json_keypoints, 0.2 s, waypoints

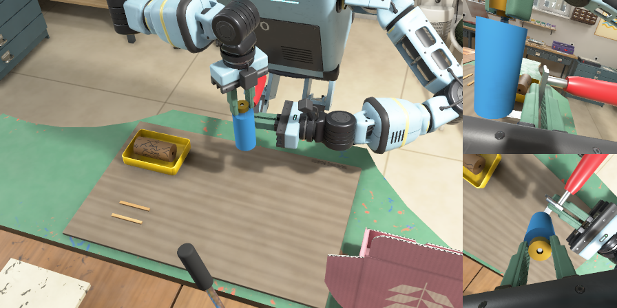R 472 48 243, -1 0 -100, -80 61 1, 29. L 418 44 153, 10 -99 0, -99 -10 2, 5. Base. Camera 1274 377 991, -63 -29 -72, -35 93 -7
{"right": {"points": [473.0, 48.2, 363.1, 491.8, 33.5, 243.0, 452.8, 63.3, 243.3]}, "left": {"points": [405.9, 163.7, 153.7, 405.3, 43.1, 153.7, 430.6, 45.6, 153.1]}, "base": [0.0, 0.0, 0.000]}

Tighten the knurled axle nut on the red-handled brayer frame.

{"right": {"points": [472.9, 47.8, 363.1, 477.0, 39.2, 243.0, 467.6, 57.4, 243.1]}, "left": {"points": [405.4, 163.7, 154.4, 407.7, 43.3, 154.6, 427.6, 45.4, 154.1]}, "base": [0.0, -0.2, 0.000]}
